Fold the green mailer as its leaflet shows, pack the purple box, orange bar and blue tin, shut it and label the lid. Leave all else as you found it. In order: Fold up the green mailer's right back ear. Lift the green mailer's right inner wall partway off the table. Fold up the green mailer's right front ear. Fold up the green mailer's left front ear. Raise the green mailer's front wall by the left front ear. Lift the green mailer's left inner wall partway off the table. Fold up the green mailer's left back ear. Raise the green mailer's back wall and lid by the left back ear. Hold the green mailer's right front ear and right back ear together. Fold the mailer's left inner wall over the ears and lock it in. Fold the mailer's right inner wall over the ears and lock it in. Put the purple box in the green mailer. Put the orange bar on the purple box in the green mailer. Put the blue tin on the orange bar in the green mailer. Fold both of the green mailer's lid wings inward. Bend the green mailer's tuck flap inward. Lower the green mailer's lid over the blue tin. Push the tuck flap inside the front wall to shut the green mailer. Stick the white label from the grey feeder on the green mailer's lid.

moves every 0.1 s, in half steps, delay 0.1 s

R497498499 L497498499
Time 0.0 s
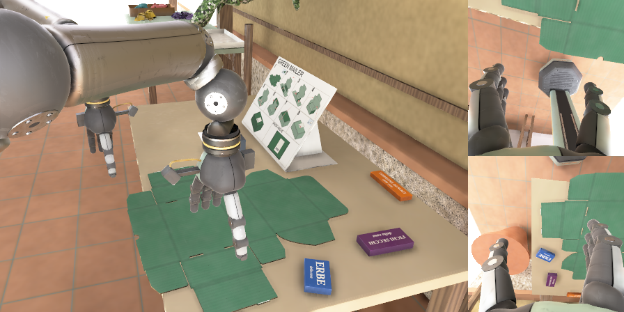C527 R494604386500600500455500589126t500425645i523574647m500574647r477574647e452521325 L418619475501600500544500410126t500576645i523426647m500426647r477426647e355526510

R497494499 L497494499
R497486499e502488506 L499486498e504488499
R497474499e502476506 L499474498e504474500
R497462499e502464506 L497462499e504464500
R499452498e500458506 L497452499e502458499
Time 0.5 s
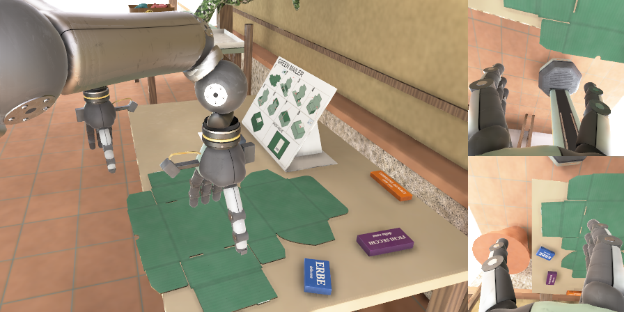C527 R494598386500600500455500589126t500425645i523574647m500574647r477574647e452515325 L418614475501600500544500410126t500576645i523426647m500426647r477426647e354521510

R499448498e500458506 L497448499e501456497
R497450499e500458506 L497450499e501458497
R497458499e502462506 L499458498e504460499
R497462499e502464506 L500462500e506462500
R497460499e502462506 L500460500e504462500
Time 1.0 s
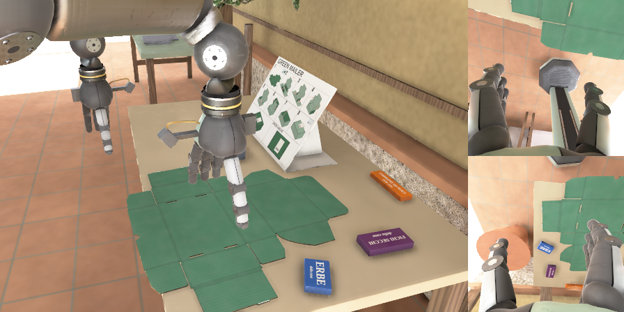C527 R494586386500600500455500589126t500425645i523574647m500574647r477574647e452504325 L418601475501600500544500410126t500576645i523426647m500426647r477426647e354509509

R497460499e502462506 L497460499e504462500
R497458499e502460506 L497458499e504460500
R497456499e502460506 L497456499e504458499
R497458499e502460506 L497458499e504458499
R497460499e502462506 L497460499e504462500
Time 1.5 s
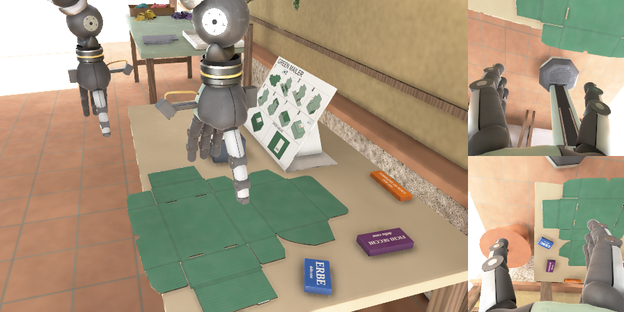C527 R494574386500600500455500589126t500425645i523574647m500574647r477574647e452492325 L418590475501600500544500410126t500576645i523426647m500426647r477426647e354498509

R499460498e502462506 L497460499e504462500
R499458498e502462506 L499458498e504460499
R497464499e504464505 L499464498e506462500
R497472499e506468504 L497474499e509468501
R497486499e506482504 L497486499e507482501
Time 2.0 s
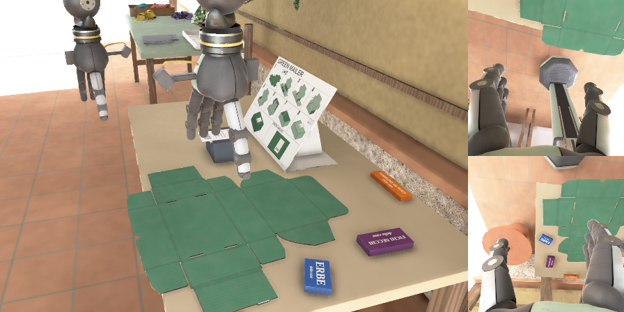C527 R494565386500600500455500589126t500425645i523574647m500574647r477574647e452482325 L418581475501600500544500410126t500576645i523426647m500426647r477426647e355488510

hold
hold
hold
hold
hold
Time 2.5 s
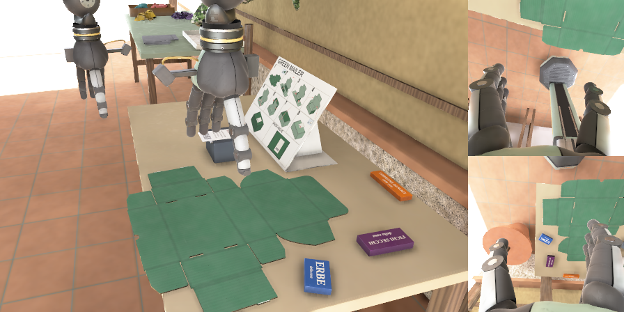C527 R495564386500600500455500589126t500425645i523574647m500574647r477574647e452481325 L418580475501600500544500410126t500576645i523426647m500426647r477426647e355487510

B505504498
B515512493
B527521487
B536528483
B540531481
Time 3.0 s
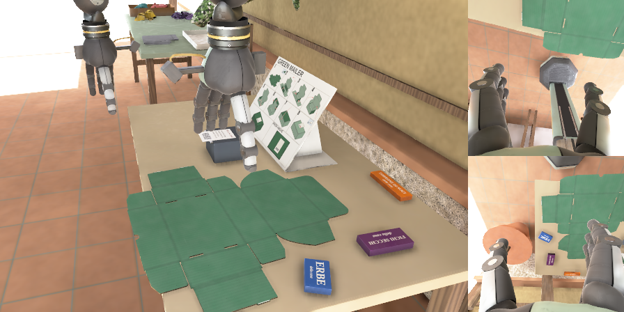C527 R499564390500600501458499591126t500425645i523574647m500574647r477574647e455482330 L424580481501600501542500409126t500576645i523426647m500426647r477426647e361487516

B537529483
B527521487
B514511493
hold
hold
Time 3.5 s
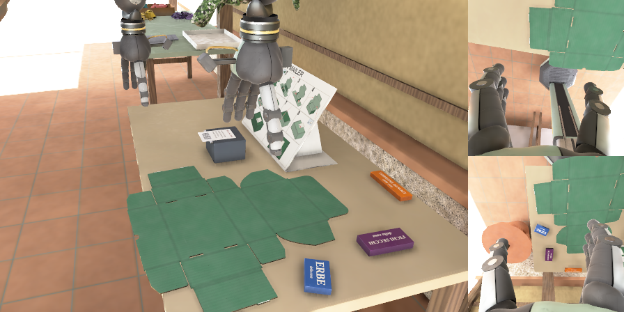C527 R508564401500600500462500592126t500425645i523574647m500574647r477574647e461481341 L438580496500600500537500407126t500576645i523426647m500426647r477426647e377487534

hold
hold
hold
hold
hold
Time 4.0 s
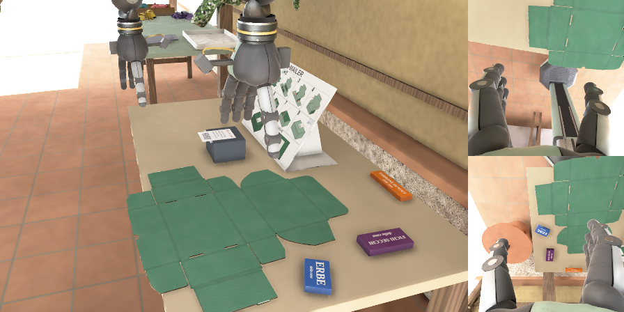C527 R508565401499600500462500592126t500425645i523574647m500574647r477574647e461482342 L438581495500600500537500407126t500576645i523426647m500426647r477426647e377487533

hold
hold
hold
Li500498499r500498499
Li500490495r500490495
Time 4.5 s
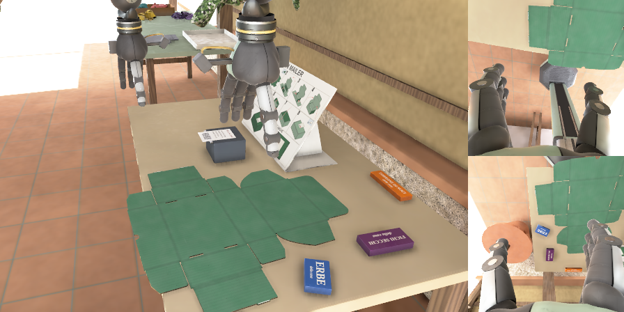C527 R507564400500600500462500592126t500425645i523574647m500574647r477574647e461481342 L437580494501600500537500407126t500576645i523426646m500426647r477426646e377487533

Li500486493r500486493
Li500480489r500480489
Li500485491r500485491
Li500487491r500487491
Li500491493r500491493
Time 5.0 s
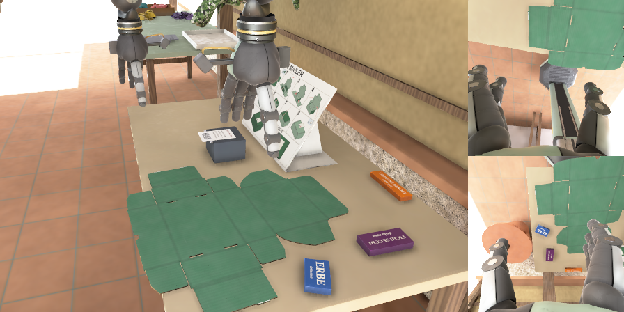C527 R507564400500600500462500592126t500425645i523574647m500574647r477574647e461481342 L437580495501600500537500407126t500576645i523404634m500426647r477404634e377487533

hold
Li500497497r500497497
Ri500503499r500503499
Ri500511495r500511495
Ri500517491r500517491 Li500497497r500497497
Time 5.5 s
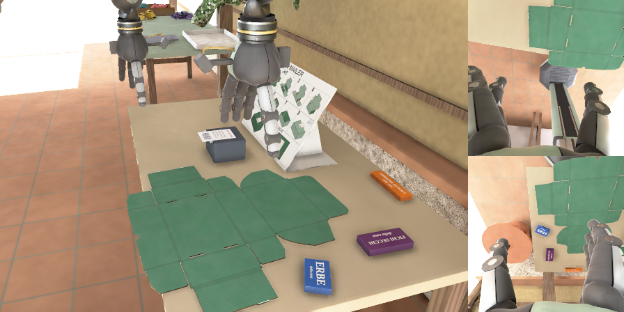C527 R507564400500600500462500592126t500425645i523575646m500574647r477575646e461481342 L437580495501600500537500407126t500576645i523400631m500426647r477400631e377487534

Ri500521487r500521487
Ri500517489r500517489
Ri500511492r500511492
Ri500507494r500507494
hold
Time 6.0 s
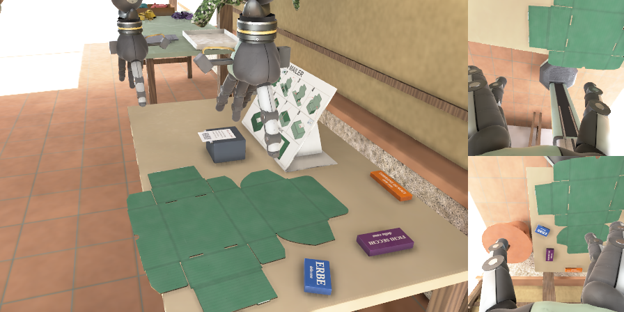C527 R507564400500600500462500592126t500424645i523600632m500574647r477600632e461481342 L437580495501600500537500407126t500576645i523400631m500426647r477400631e377487533

Li500498498r500498498
R497498499500524500500t500504500m500496500 L507508474t500496500m500504500
R497498499500564500500t500507500m500493500e504504505 L521520434500502500500t500493500m500507500
R499500498500588500500t500510500m500490500e500500506 L529530405t500490500m500510500
R500500496500592500500t500511500m500490500 L531530399500504500500t500489500m500510500
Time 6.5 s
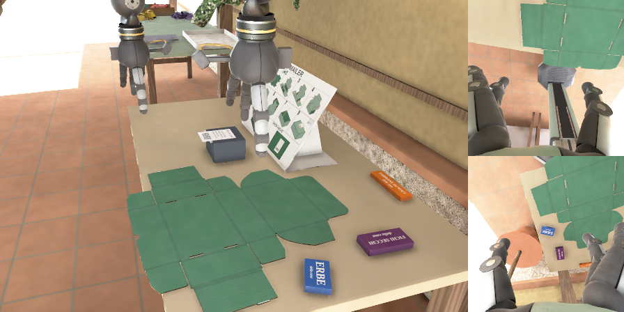C527 R507564401500600500492500600121t500429645i523602629m500568647r477602629e461482342 L440583486500600500537500407121t500570645i523400632m500432647r477400632e383487531

R499500496500596500500t500509500m500490500e501500504 L531530399t500491500m500511500
R497498497500594500500t500508499m500490499 L530530402500502500500t500492500m500511500
R494496500499594498500t500506499m500489499e503502503 L528532403499504498500t500494500m500511500
R496498500500594500500t500506500m500489500e499498507 L529530405t500494499m500511500
R484512498500578500500t500507500m500489499 L529530406499502498500t500494499m500504500
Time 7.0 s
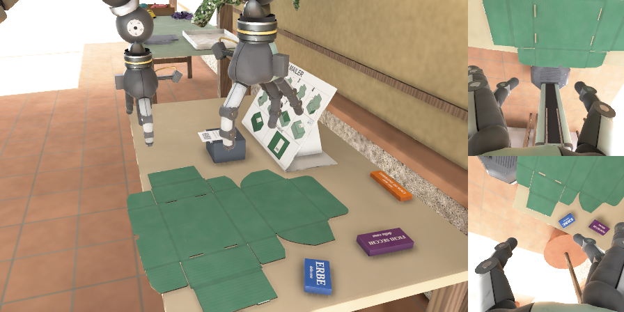C527 R507564400500600500579500562090t500442645i523602629m500550646r477602629e461482342 L450593456500600500534500406090t500557646i523400632m500450647r477400632e410490510

R467534494500556500500t500508500m500489494 L531530404500502500500t500493499m500504500e564520417
R455550490500542500500t500509500m500489489 L531530399500504500500t500492500m500503500e560522412
R454552488500536500500t500509499m500489486 L530530402t500499501m500508500e552526415
R452550489500536500500t500509496m500494492 L529530405499502498500t500488501i500500499m500525497r500500499e546530415
R450550492500536500500t500509493m500496495 L529530405497504499500t500500499i500497497m500499500r500497497e540532411
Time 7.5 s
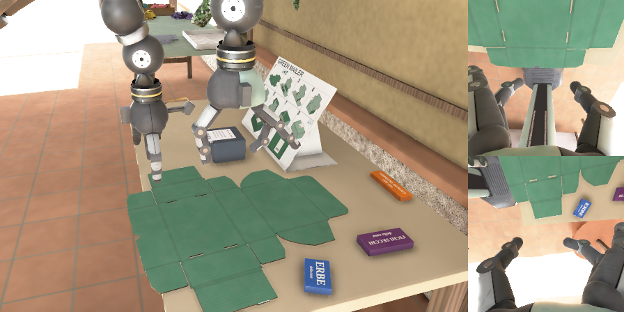C527 R499575398500600500596500527063t500452645i523602629m500533634r477602629e463487335 L458601431500600501531501405076t500551646i523400632m500457647r477400632e423495491

R453546495500532500500t500509490m500497498e528566472 L527526416t500497499m500493500
R468532496500522500500t500509487m500498498e536588473 L522522431499502498500i500494494r500494494
R488514496t500508491m500501500e525562486 L518518441i500496496r500496496
R496502500500502500500t500507499i500499502m500490496r500499502 L514514454499502498500
Rt500497502i500501500m500499500r500501500 L504508477i500496496r500496496
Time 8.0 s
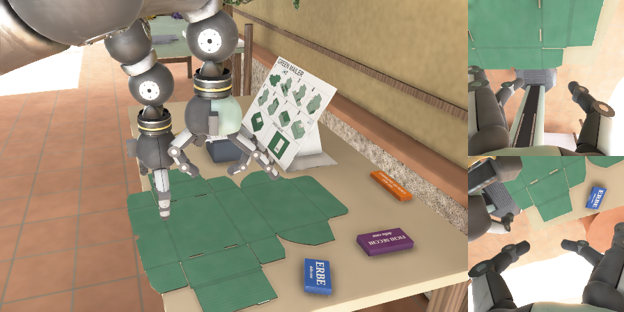C527 R491584396500600500600500506044t500468631i523602629m500529631r477602629e469503328 L466608409500600500529500404075t500547645i523402633m500455647r477402633e430503467

Rt500499498m500501500 Li500496496r500496496
Rt500500498m500501500
Rt500502497m500502500
Li500496496r500496496
hold
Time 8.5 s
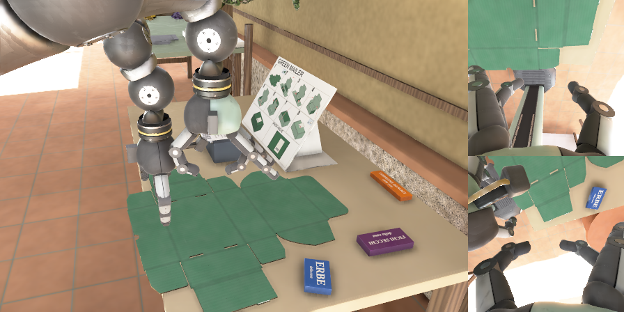C527 R491584396500600500600500506043t500468629i523602630m500529630r477602630e469503328 L466609409501600500529500404075t500547645i523402633m500455647r477402633e430503466

R496496501 L496496501
hold
Li500494494r500494494
hold
Li500496496r500496496
L497498503i500496496r500496496
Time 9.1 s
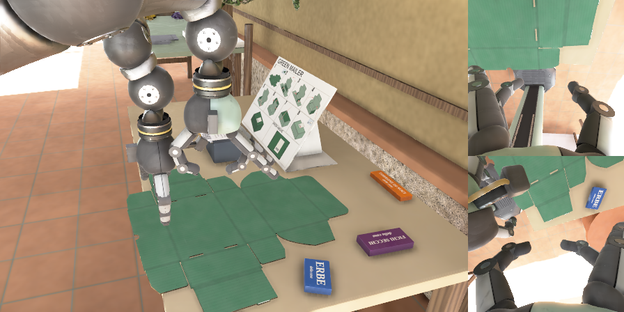C527 R491584396500600500600500506044t500468629i523602630m500529630r477602630e469502328 L466608409501600500529500404075t500547645i523401632m500455647r477401632e430503467

R509512507500488500500e502494510 L496502534500488500500
R525530514502472499500e503486523 L497506574501474502500i500496496r500496496
R533538519502466499500e503484529 L496512598499466503500
R534538521503466497500e509498527 L497512600498466501500
R533540517503464497500e513514523 L497512594500466500500
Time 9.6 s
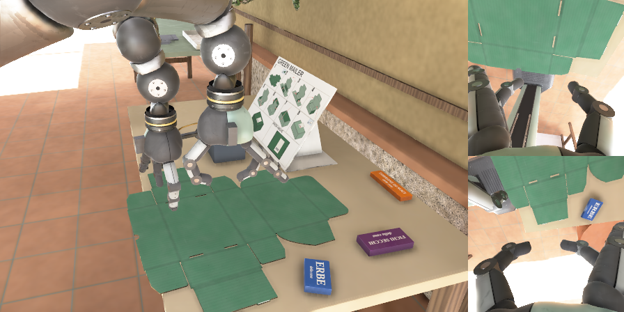C527 R498592400500600502596499529044t500468629i523602630m500529630r477602630e470500333 L466611427500600500550500413075t500547645i523402633m500455647r477402633e429504483

R532540515503464497500e518526523 L496512588502466499500i500496496r500496496
R528538517504464499500 L497516585502466499500
R524538518504464499500 L498516587500466500500
R521534520503464497500 L500516586500466500500
R517532521501464497500 L498514587500466500500i500496496r500496496
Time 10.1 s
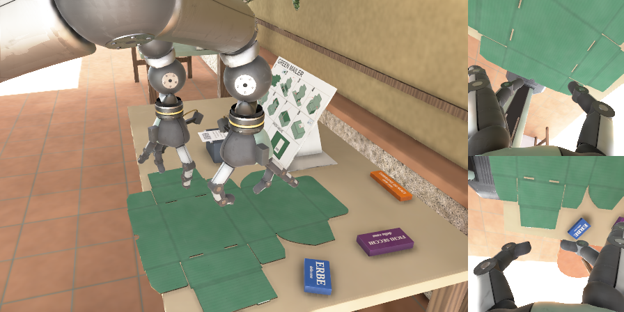C527 R506602404500600504582497557044t500468629i523602630m500529630r477602630e473505338 L466615449500600500573500432075t500547645i523402633m500455647r477402633e425507499

R515532522501466497500 L500514586500468500500
R513534521503466497500 L499514584503466501500
R514534520504464499500 L499510556503448501500
R514534520504464499500 L497502520502426499500i500496496r500496496
R514534520503464497500e510530526 L498500501502418499500e501518508
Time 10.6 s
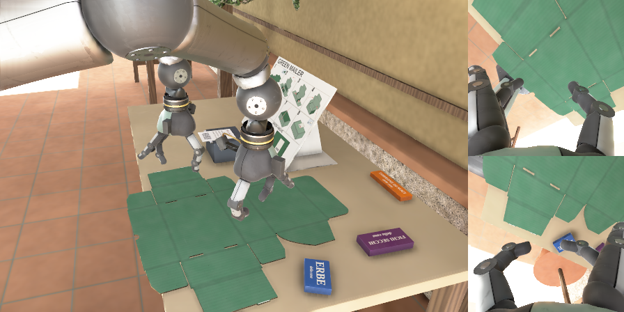C527 R511612410500600506558495582044t500468629i523602630m500529630r477602630e476510345 L466618468499600500595501468075t500547645i523402634m500455647r477402634e419511513

R514534520503464497500e511532528 L497498499500416500500
R514532520504464499500 L499498498500414500500
R515532522502466499500 L498500501502414499500
R513534523501466497500 L498498501502414499500i500496496r500496496
R514534520503464497500 L497498499500416500500e501518504
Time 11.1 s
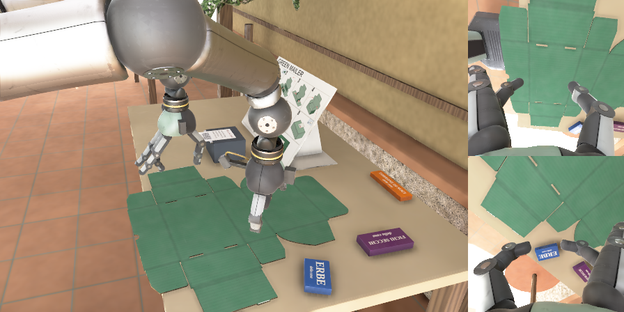C527 R516622416499600509524492597044t500468629i523602630m500529630r477602630e479517354 L466618468500600500585500553075t500547645i523403634m500455647r477403634e418518516

R513536516504464499500e507538527 L503508501500430500500
R513536516504464499500e507544527 L507520501500448500500
R513546516503464497500e504542533 L510526504501460502500
R516556519501464497500e506550541 L512528504500464500500i500496497r500496497
R516564517501464497500e503562544 L510528504500464500500
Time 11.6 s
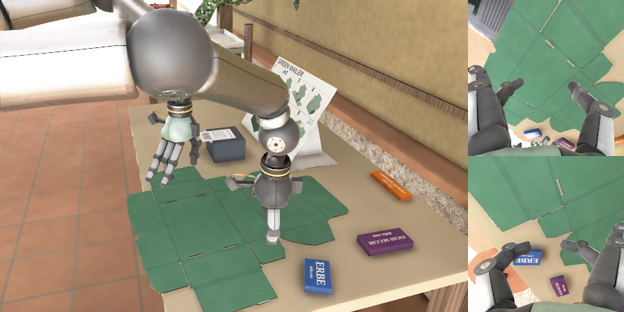C527 R520633421497599511493489599044t500468629i523602630m500529630r477602630e480525359 L468623469499600500551500586075t500547645i523403634m500455647r477403634e419522516

R515566516503464497500e497560542 L510526504500464500500
R511564513503468497500e494560539 L510526504502464499500i500496496r500496496
R508560510502472499500e489558543 L510526504502464499500
R503558507502482499500 L510526504500462500500i500496497r500496497
R500550504 L510524503500464500500i500498498r500498498
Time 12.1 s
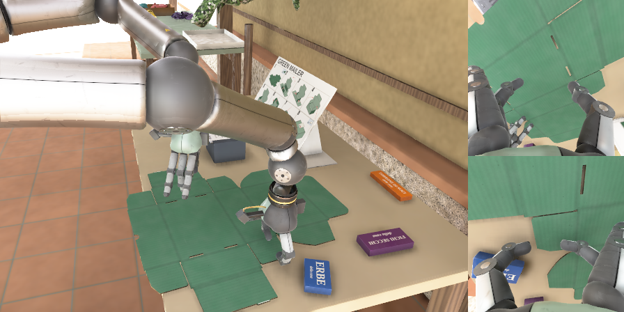C527 R524653425495599511463487592044t500468629i523602630m500529630r477602630e479543372 L472632471499600500515500599075t500547645i523401632m500455647r477401632e422531514

R496532501 L510524503499464498500i500496496r500496496
L509526501499464498500i500498498r500498498
Rt500499503 L512530504500464500500
Rt500499504 L512530502500464500500
Rm500501501 L509530501502462499500
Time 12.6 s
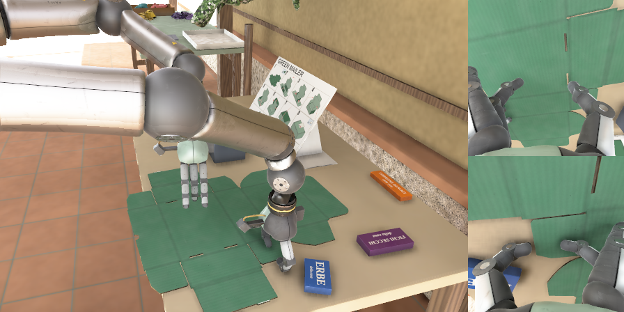C527 R524656425496599511463489592042t500469626i523602630m500529630r477602630e478545373 L475638471500600500484500599075t500547645i523397629m500455647r477397629e423537513

Rt500498505 L507528501502464499500
L504542500500476500500
Rt500498506 L502556499
Rt500497506m500501501 L500550500e507526484
Rt500497506 L501532502e504514490
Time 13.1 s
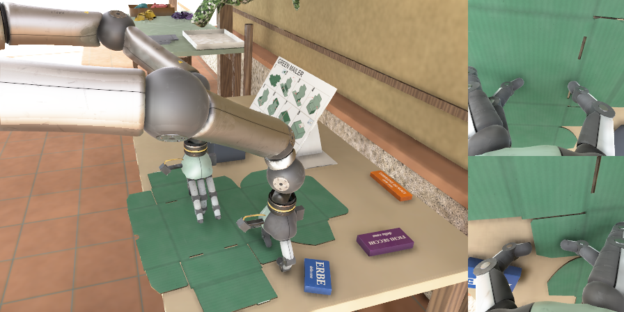C527 R524655425496599510463489592043t500469627i523602630m500530631r477602630e478545373 L476651471499600500463500593074t500547645i523397629m500455646r477397629e424546509

Rt500497506 L501518502
hold
Rt500497505
Rm500499499
Rt500496505 Lm500499502
R491510510
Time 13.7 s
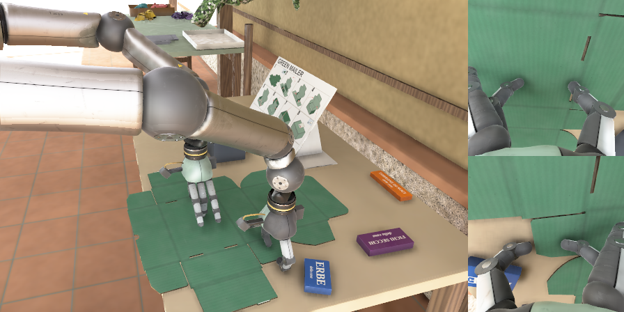C527 R524655425497599510463489592043t500469629i523602630m500530631r477602630e478545374 L477651471500600500463500593074t500548644i523397629m500455645r477397629e424546509

R486502519 Lt500499501m500498502
R484502519t500497504
R489504511
R493498505t500500502 Lm500497502
R494488502t500501501
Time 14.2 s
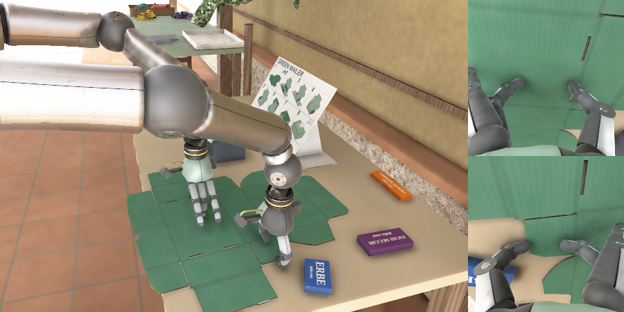C527 R523654427496599510463489592047t500465632i523602630m500530630r477602630e478544375 L477651471500600500463500593074t500548645i523397629m500456646r477397629e424546509

R495478504t500503499
R496470506t500504498 Lt500498501
R496466510 Lm500496502
R493464516t500505497
R492464523503500501500t500506496
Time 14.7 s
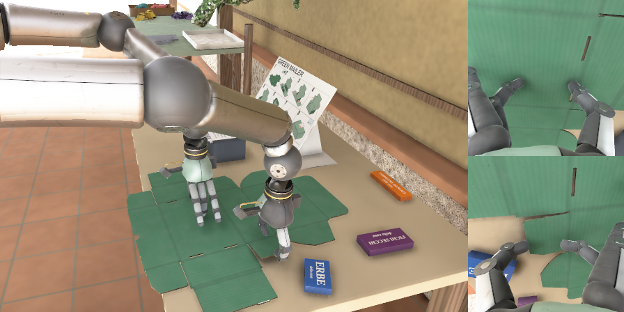C527 R522648428496599511463488592048t500464632i523602630m500530630r477602630e479539372 L477651471500600500463500593074t500548645i523397629m500456646r477397629e424546509

R490462528505500502500t500507496 Lm500495502
R485464534509500505500t500507496
R481466540511500506500t500507497
R480474547513500506500t500506498 Lm500494501
R479480549516500507500 Lt500497500
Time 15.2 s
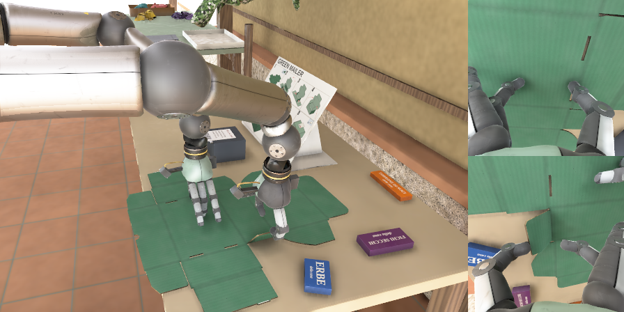C527 R519637435493598518464481591043t500469627i523602630m500530630r477602630e479535371 L477651471500600499463501593074t500548645i523397629m500456647r477397629e424546510

R478490552518500508500t500503501e498502501 Lm500494501
R478498552516500507500e500506511
R479512549505500502500t500499502e496518532
R480526547497500499500t500498502e490522549
R480542547490500496500t500496503 Lt500499500m500494501
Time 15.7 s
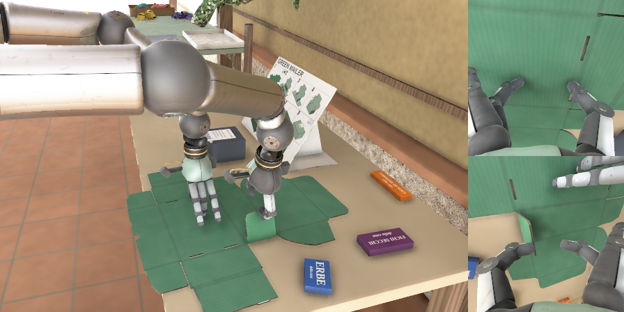C527 R513637449489596527464471589039t500473627i523602630m500530630r477602630e478537376 L477651471500600499463501593074t500547645i523397629m500455647r477397629e424546510

R482552548487500494500t500496502
R483558539490500496500
R490554528t500497501
R494536513
R499512503
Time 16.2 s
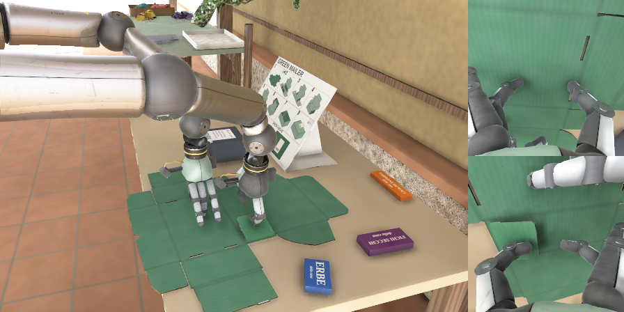C527 R510650458492598519464479591043t500469629i523602630m500530630r477602630e473545391 L477651471500600499463501593074t500546645i523397629m500454647r477397629e424546510

R509472484t500498501
R516436464 Lt500500501
R523418444 Lm500495501
R525424432t500500499
R522442420498500501500t500501499
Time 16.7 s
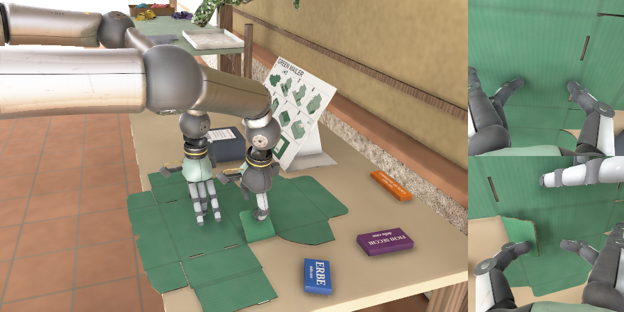C527 R512640452492598520464479591045t500467630i523602630m500530630r477602630e476538383 L477651471500600499463501593074t500547645i523397629m500454647r477397629e424546510

R517462413496500500500e515462429
R509482404494500500500e512468426
R503498400493500499500e507478426
R499506399493500499500 Lm500494501
R500508397493500499500
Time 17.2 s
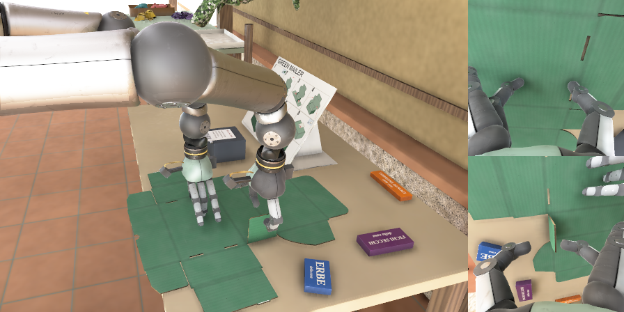C527 R516631425494599516463483591044t500468629i523602630m500530630r477602630e480528356 L477651471500600500463500593074t500547645i523397629m500455646r477397629e424546509

R490518400493500499500 Lt500501500
R480530407
R467544418497500499500 Lm500493501
R458556426
R455564436e489522451
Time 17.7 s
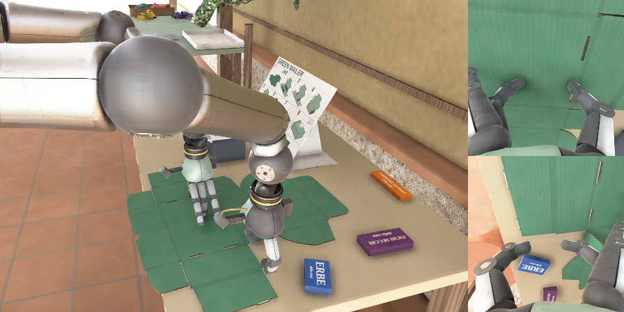C527 R511639400496599512463487592044t500468629i523602630m500530630r477602630e478531336 L477651471500600500463500593074t500547645i523397629m500455646r477397629e424546509

R460564449e491530461
R473558470e494546474
R487552490e499542496 Lt500499500
R496534500e503530507 Lm500492501
R501510504e503510507
